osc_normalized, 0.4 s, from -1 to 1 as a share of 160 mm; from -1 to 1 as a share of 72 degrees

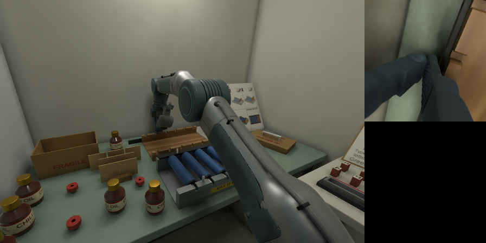R 806 -66 26, 16 -1 -99, -99 3 -16, 1. Base. Camera 60 212 377, 82 -46 -34, -48 -88 3

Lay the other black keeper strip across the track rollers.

[0.013, 0.000, 0.055, 0.002, -0.036, 0.000, 0.87, 0.000, 0.000, 0.000]
